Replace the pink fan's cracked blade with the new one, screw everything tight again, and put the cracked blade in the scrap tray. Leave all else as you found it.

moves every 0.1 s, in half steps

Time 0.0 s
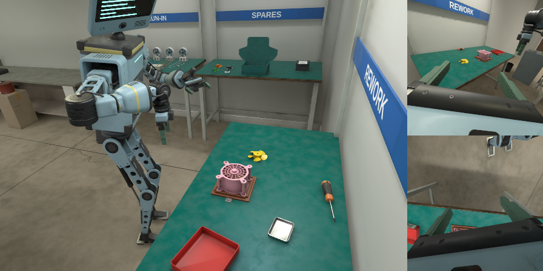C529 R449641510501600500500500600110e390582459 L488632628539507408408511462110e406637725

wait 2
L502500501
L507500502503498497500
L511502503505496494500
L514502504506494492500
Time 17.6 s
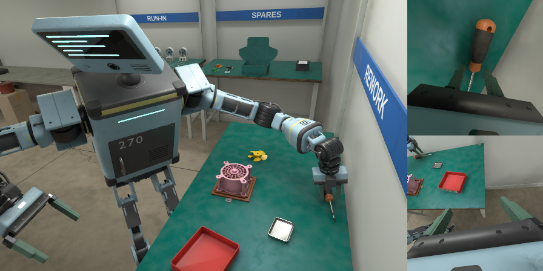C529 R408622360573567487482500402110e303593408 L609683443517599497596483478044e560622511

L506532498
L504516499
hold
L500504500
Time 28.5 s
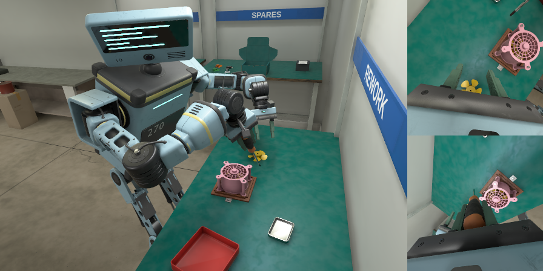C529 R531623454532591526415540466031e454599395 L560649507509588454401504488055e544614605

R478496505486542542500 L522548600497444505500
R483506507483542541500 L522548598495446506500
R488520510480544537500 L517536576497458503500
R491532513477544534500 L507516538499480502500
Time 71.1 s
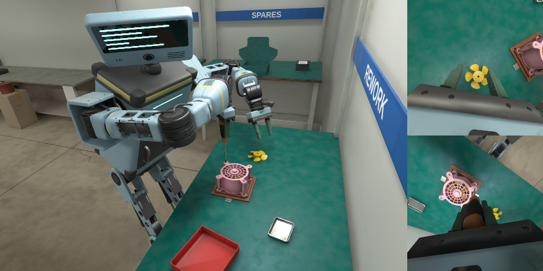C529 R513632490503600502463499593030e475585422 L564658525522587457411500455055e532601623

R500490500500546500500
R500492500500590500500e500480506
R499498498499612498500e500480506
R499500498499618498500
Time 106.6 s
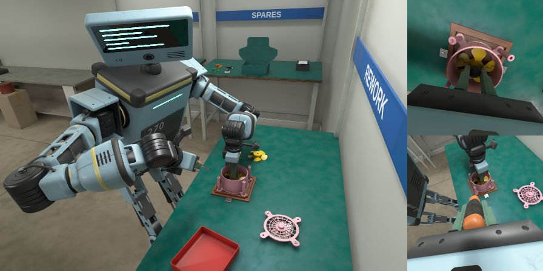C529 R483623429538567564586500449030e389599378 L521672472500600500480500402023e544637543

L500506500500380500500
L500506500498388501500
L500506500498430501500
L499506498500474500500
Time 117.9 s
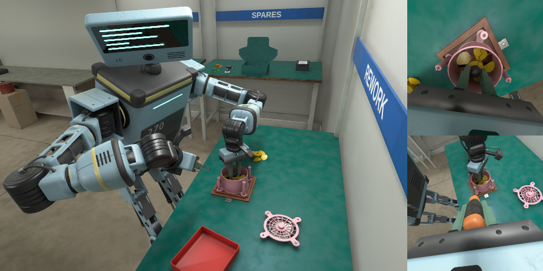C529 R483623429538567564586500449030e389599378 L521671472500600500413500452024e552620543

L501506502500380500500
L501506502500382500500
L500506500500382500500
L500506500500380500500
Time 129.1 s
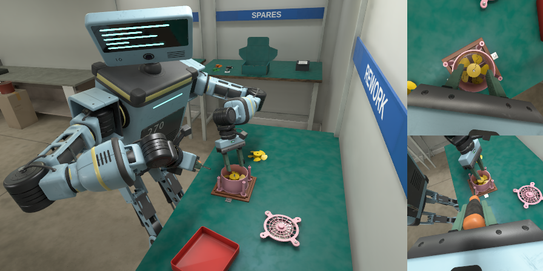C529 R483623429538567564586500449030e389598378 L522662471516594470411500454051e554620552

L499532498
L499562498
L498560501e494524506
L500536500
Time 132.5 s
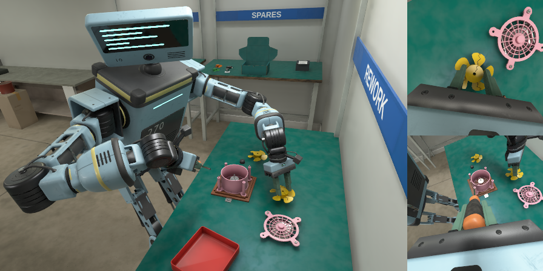C529 R483623429538567564586500449030e389599378 L566677445516594470411500454039e550621538

L500542500500500500519
L500518500
hold
hold
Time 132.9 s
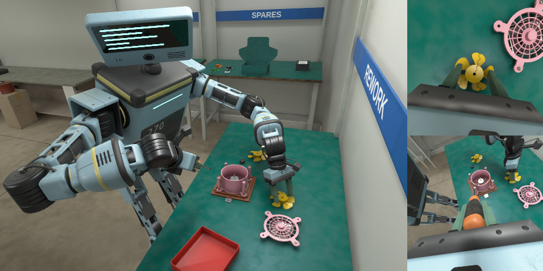C529 R483623429538567564586500449030e389599378 L566682445516594470411500454058e549624538

hold
hold
L499462504500498500500
L497426511500496500500
L497406526500490500500
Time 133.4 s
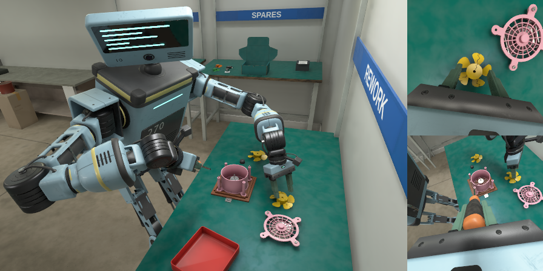C529 R483623429538567564586500449030e389599378 L566674446516594470412500453058e551621540

L495416545502484501500
L494438569502482501500
L492464590502482501503e518480578
L489482602501482502500e513486590
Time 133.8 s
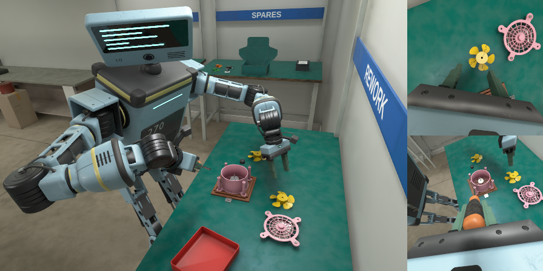C529 R483623429538567564586500449030e389599378 L565661460519594473418500442061e555615552

L488490604501484502500
L488500606502484501500
L490502605502484501500
L490502603501482502500
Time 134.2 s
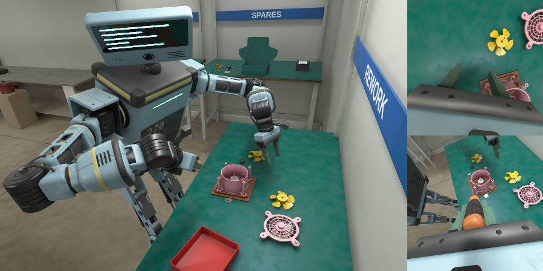C529 R483623429538567564586500449030e388598378 L563659482522594476426500433061e556613572

L488504604501482502500
L488506604501484502500
L488510604502484501500
L489512602502484499500
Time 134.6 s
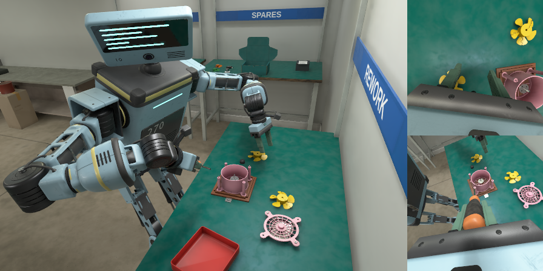C529 R483623429538567564586500449030e389598378 L560660505525595479435500424061e551611593

L491518599500484500500
L492536584500488500500
L492552563501492502500
L495540533
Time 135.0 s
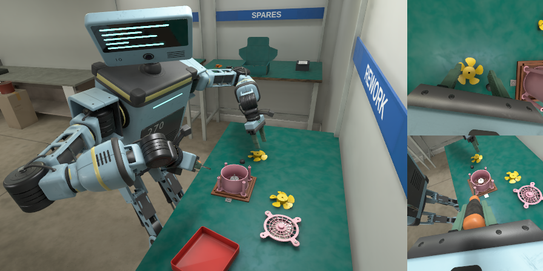C529 R483623429538567564586500449030e388598378 L558668523526595481443500418061e543609609

hold
L500502500
L500500500
L501506502
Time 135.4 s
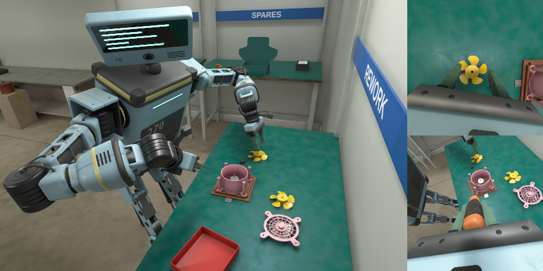C529 R483623429538567564586500449030e389598378 L558670524526595482443500418061e542609611

L497534505
L494564506
L493562504e501514496
L497540503
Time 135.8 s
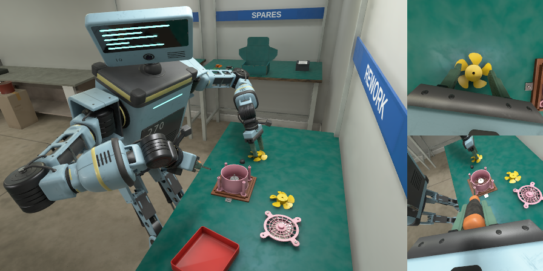C529 R483623429538567564586500449030e389598378 L557681525526595482443500418061e541611610

L501518502
hold
hold
L500500500500500500460
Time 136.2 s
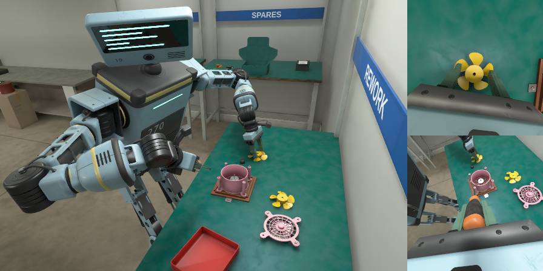C529 R483623429538567564586500449030e389599378 L557682525526595482443500418060e541612610

L500500500500500500460
L500500500500500500460
L500498500500500500460
hold
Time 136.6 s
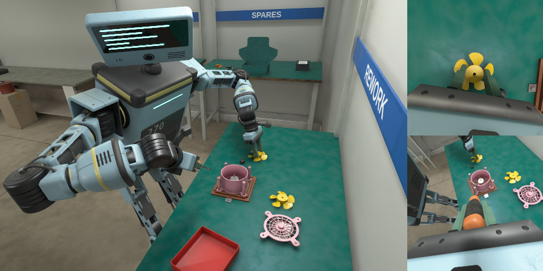C529 R483623429538567564586500449030e389599378 L557682525526595482443500418039e541612610

hold
L500500500
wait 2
L497460497500502500500
L495418491500506500500
L488396483500512500500
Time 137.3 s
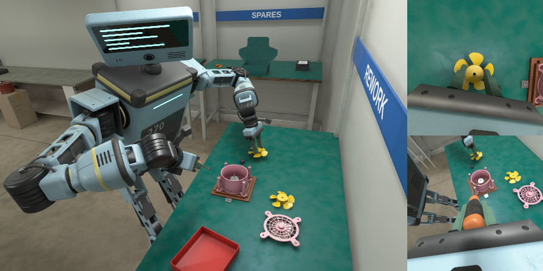C529 R483623429538567564586500449030e389599378 L557673524526595481441500419039e542609611

L481400470501518502500
L465422448502522501500
L451450423502522499500e546508423
L445474408500522500500
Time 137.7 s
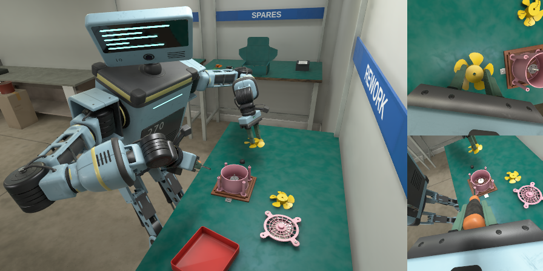C529 R483623429538567564586500449030e389599378 L550657514523595478430501429039e547608602

L442486405500522500500
L439498404500520500500
L439502404498520501500
L439506404498520501500e517520384
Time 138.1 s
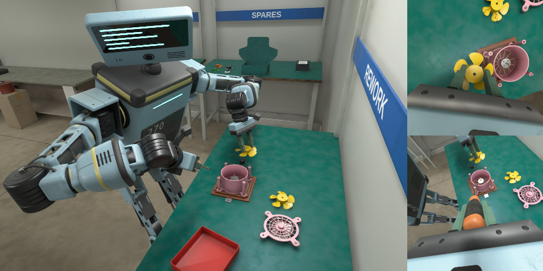C529 R483623429538567564586500449030e389599378 L537655493519595475420500440039e555614578

L439510404498520501500e509516384
L439512404499520498500e498518385
L444514413498518499500e490518399
L465514446498512501500
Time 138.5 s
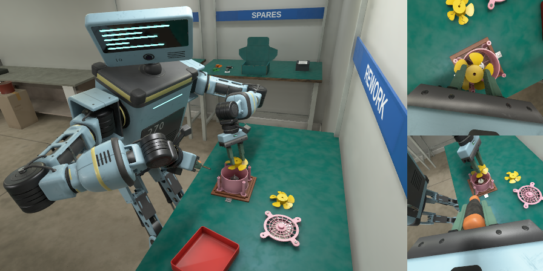C529 R483623429538567564586500449030e389598378 L524658473516595472412500452039e555617553

L488512481
L500504500
hold
hold
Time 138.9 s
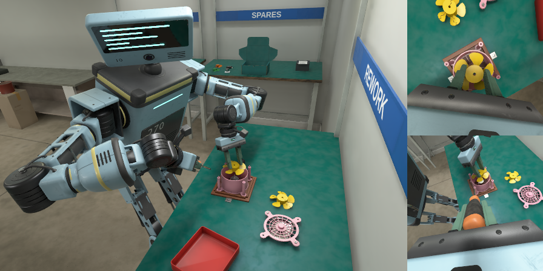C529 R483623429538567564586500449030e389599378 L522659471514595471411500454039e554618551

hold
L500524500
L500546500
L500546500
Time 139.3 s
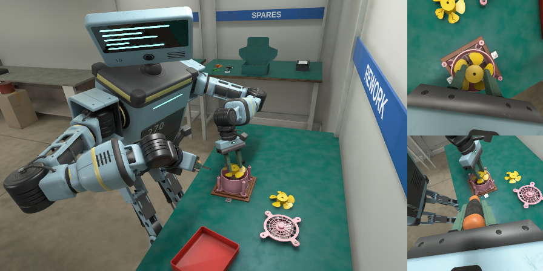C529 R483623429538567564586500449030e389599378 L522664470514595471411500454039e554621552

L501534502
L500528500
L500526500
L500526500
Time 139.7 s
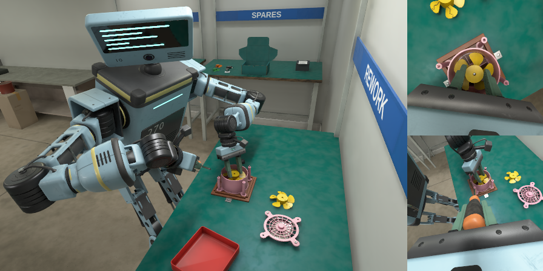C529 R483623429538567564586500449030e389599378 L522671471514595471411500454039e552624553

L500524500500500500512
L500514500
hold
hold
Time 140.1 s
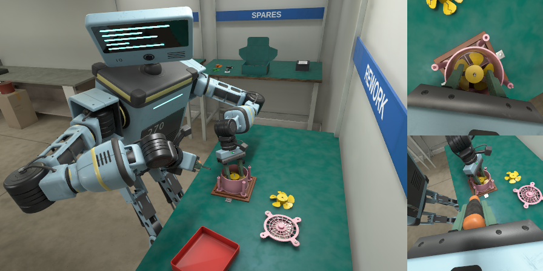C529 R483623429538567564586500449030e389599378 L522674471514595471411500454051e552626553

hold
hold
L500476500
L500452500
L500442500e510466491
